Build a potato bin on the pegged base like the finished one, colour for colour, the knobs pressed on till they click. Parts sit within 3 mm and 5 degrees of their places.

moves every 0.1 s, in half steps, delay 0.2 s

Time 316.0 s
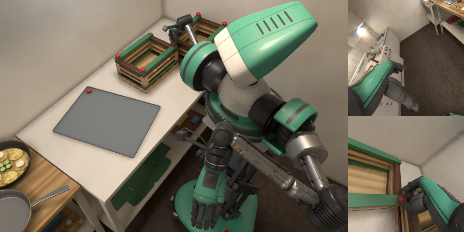C551 R494764602499600502460497592012t515536622i524561625m506564625r490541560l478540554e539759516 L514699333500600500533500594096t515512623i521394624m504394625r487393622l472396602e592684322

R499532501
R500532500r500500501l501500501
hold
hold
R500518500i500499500m500499500
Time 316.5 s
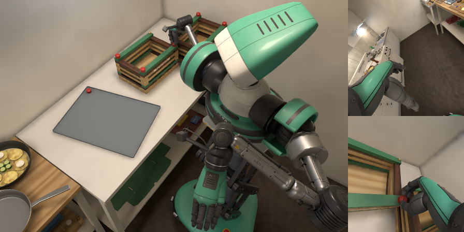C551 R494764602499600503460496592013t515535622i524561625m506564624r490541561l479540555e539759516 L514699333500600500533500594096t515512623i521394624m504394625r487393622l472396602e592684322

R500506500t500501500i500500501m500500501r500500499l500500499
R499504501t500499500i500501500m500501500
R499506501t500498500i500502500m500502500
R500512500t500497500
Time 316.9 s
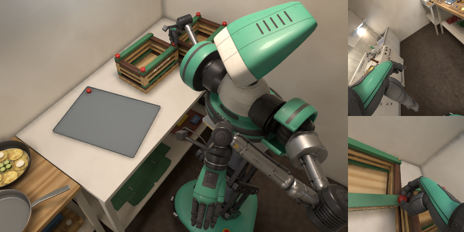C551 R494764603500600502460498592014t515534623i524562625m506564625r490541561l479540555e539759516 L514699334500600500533500594096t515512623i521394624m504394625r487393622l472396602e592684322

R501518499t500497500i500503500m500503500
Rt500492501i500508500m500505500r500500502l500500502
Rt500490502i499508500m500506500r500499503l500499503
Rt500490502i499507500m500505500r500499504l500499504
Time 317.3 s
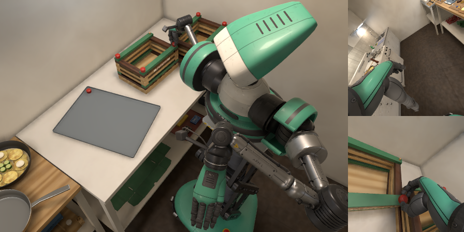C551 R494765602500600502460498592022t515530623i525566625m506568625r490541561l478540555e539759516 L514699333500600500533500594096t515512623i521394624m504394625r487393622l472396602e592684322

Rt500496501i499502500m500501500
Rt500504500i500497500m500497500r500500503l501500502
R500502500t500507500i500491500m500491500
R500504500i500490500m500494500r500500501
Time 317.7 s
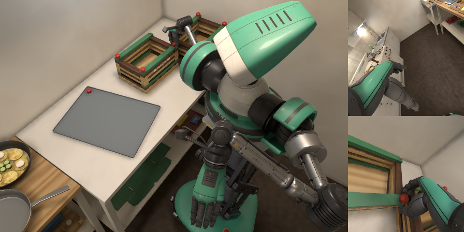C551 R494766602500600501460499592035t515522624i524572625m506572625r490540565l478539559e539760515 L514699334500600500533500594096t515512623i521394624m504394625r487393622l472396602e592684322

Rt500504500i500495500m500495500
Rt500504500i500500499m501500500
Rt501503499i500498499m500498499
Rt501509498i499494499m500496499r500500497l500500498
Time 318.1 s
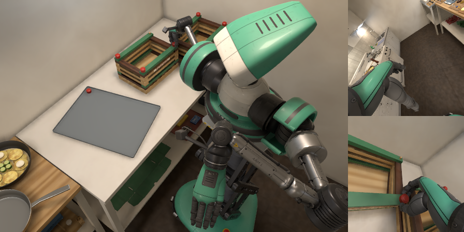C551 R494767603500600501460499592023t515528625i524566625m506566625r490540566l479539560e539760515 L513699334500600500533500594096t515512623i521394624m504394625r487393622l472396602e592684322

R500496500t501511497i499493499m499494498
R500494500i499493498r500500497l501500497
Rt501511497i499492498m500494498r500500497l501501497
Rt501513497i499492498m500493498r500500497
Rt502515496i499491498r500500497l500500498
